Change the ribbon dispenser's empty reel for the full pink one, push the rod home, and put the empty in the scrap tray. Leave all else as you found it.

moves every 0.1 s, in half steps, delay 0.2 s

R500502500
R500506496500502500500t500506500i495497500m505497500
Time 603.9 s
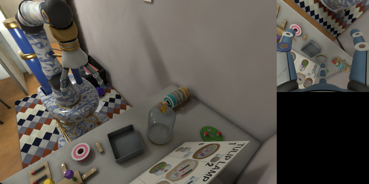C543 R448588360500600501568499573142t500418647i571541647m429541647e388546411

R497512486500506500500t500512500i490494500m510494500
R495530467501512497500t500511500i490494500m510494500
R492550444503522496500t500509499i491495499m509495499
R489566425502530495500t500506500i491495500m509495500
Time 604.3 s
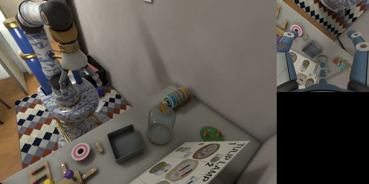C543 R448590358500600501570499571129t500427647i563536647m437536647e388546411

R487574412502534495500t500505500i490495500m510495500
R486578409502534495500t500506500i496498500m504498500
R486580406502536495500t500507500i496498500m504498500
R486580409500536496500i500499500m500499500
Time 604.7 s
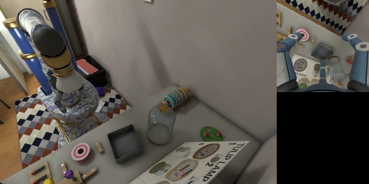C543 R446603342504600503584495554107t500436647i552530647m448530647e392547406

R486580409500536496500t500505501i487492500m513492500
R487582417500532496500t500499500i498499500m502499500
R490584431500526496500t500501500i499500500m501500500
R494578456498518496500t500502499i504502499m496502499
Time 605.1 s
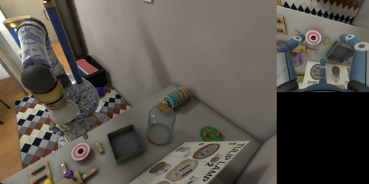C543 R443620323508600503595492531092t500443647i545526647m455526647e399550395

R498564479i502501500m498501500
R499540494t500501500
R501518497
hold
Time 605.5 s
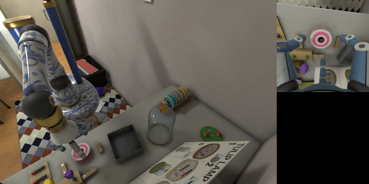C543 R442634315510600502597490521095t500444646i548528647m452528647e403554386

hold
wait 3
R500504500
hold
hold
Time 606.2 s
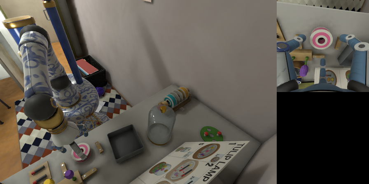C543 R442635315510600502597490521096t500444647i548528647m452528647e404554386

R500506500502502499500
R498522501t500501500i499499500m501499500
R497538499t500506500i494496500m506496500
R499542498t500501500i499500500m501500500
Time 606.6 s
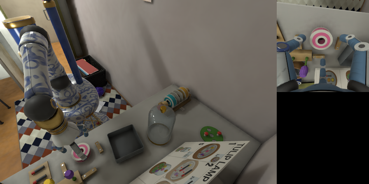C543 R442636315510599502597490520096t500444647i548528647m452528647e404554386

R500538500t500505500i494497500m506497500
R500534500t500499500i501501500m499501500
R500530500
R500518500
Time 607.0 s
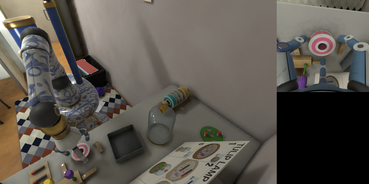C543 R442644315510599503597489520086t500448647i544525647m456525647e405555384

hold
hold
Rt500505500i495497500m505497500
Rt500511500i491494500m509494500
Rt500512500i490494500m510494500
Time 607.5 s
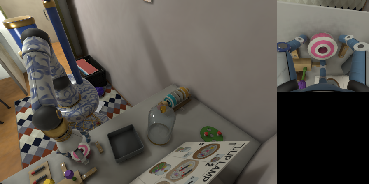C543 R442647315510599503597490520090t500446647i546527647m454527647e405556383

Rt500512500i490494500m510494500
Rt500502499i497498499m503498499
Rt500505499i492495498m509495498
Rt500510497i486492496m514492496
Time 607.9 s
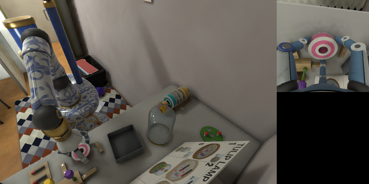C543 R442647315510599503597490520072t500457647i538522647m462522647e405556383

Rm514492496
Rt500511498i486493497m514492497
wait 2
R502480504498498501500
R505460511493494504500
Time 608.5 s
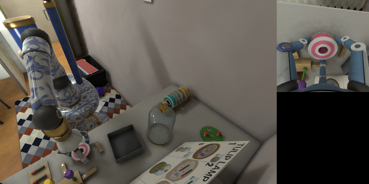C543 R442647315510599503597490520070t500457646i537521646m463521646e405556383

R514450529480484514500
R526452547467472523500
R535456565455462531500
R537462573451456536500
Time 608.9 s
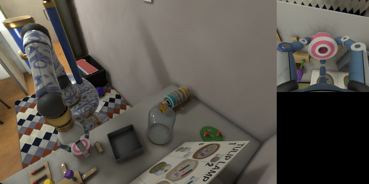C543 R443639319504600494596498529070t500457646i537521646m463521646e404553388

R541470573448454539500
R544476570448454539500
R549486563447454538500
R553496556449454537500
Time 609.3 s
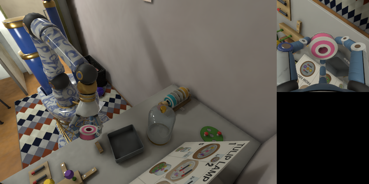C543 R451631332486589457578536551070t500457646i537521646m463521646e399548404

R559506551449454537500
R561516546447454538500
R565526541447454538500
R569532535449454537500
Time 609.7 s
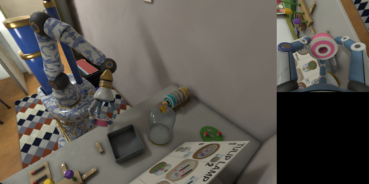C543 R462629343486562423545573551070t500457646i537521646m463521646e402548410

R567534531451456536500
R559534529454460532500
R541536520469472522500
R522534509483484511500
